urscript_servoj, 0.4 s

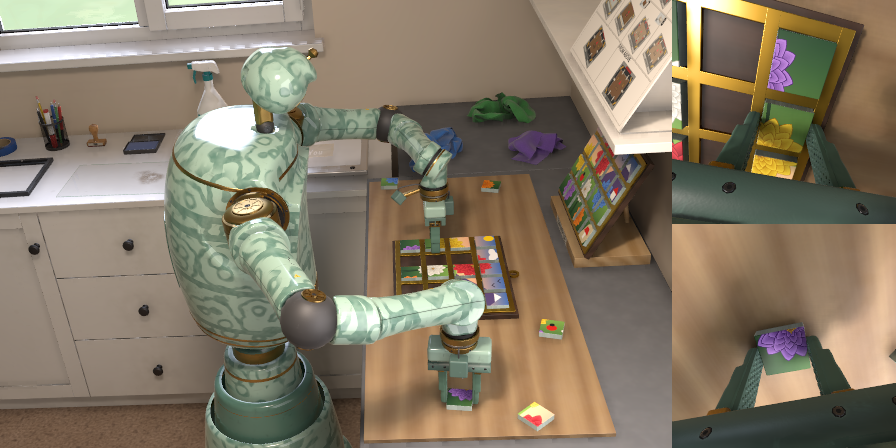R joints 105 72 -111 107 -119 90 -74, 444 -394 27, -1 -1 -100, 99 -13 0, 46. L joints 80 37 -80 115 115 -116 114, 430 134 38, 0 -1 -100, 0 100 -1, 49. Torso joints 291. Base. Camera 351 -1604 1099, -8 86 -50, 100 4 -8
servoj([1.8284, 1.2520, -1.9288, 1.8680, -2.0845, 1.5668, -1.2866]) # right
rq_move(148) # right
servoj([1.4000, 0.6504, -1.3879, 2.0031, 1.9996, -2.0195, 1.9864]) # left
rq_move(142) # left
set_torso([0.291])
set_base([0.000, 0.000, 0.0000])

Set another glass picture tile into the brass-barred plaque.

servoj([1.8975, 1.2469, -1.8988, 1.9247, -2.0901, 1.6782, -1.2797]) # right
rq_move(153) # right
servoj([1.4923, 0.6878, -1.3878, 2.0452, 2.1119, -2.0488, 2.0087]) # left
rq_move(107) # left
